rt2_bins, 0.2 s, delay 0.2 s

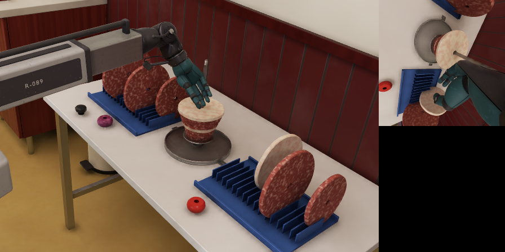R 663 -315 241, -35 -78 -53, 76 10 -64, 27, tips 15 27 122, 21 69 123, 4 68 123, -13 68 120, -27 71 108. Base. Camera -418 -869 886, 76 40 -52, 51 -86 7

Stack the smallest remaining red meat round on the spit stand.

0 120 96 133 140 99 91 182 128 128 128 128 128 128 128 128 128 128 128 128 128 128 128 128 128 128
